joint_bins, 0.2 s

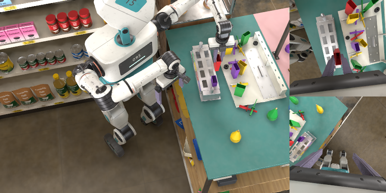R joints 122 10 -89 90 -59 96 -98, 373 14 367, 0 0 -100, 0 -100 0, 128. L joints 52 95 -44 124 96 -95 -5, 318 421 207, 1 1 -100, 58 81 2, 25. Torso joints 375. Base. Camera 964 -540 1728, -42 29 -86, 64 76 -6

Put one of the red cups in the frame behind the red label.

128 128 128 128 128 128 128 255 118 137 115 142 120 152 136 41 128 128 128 128
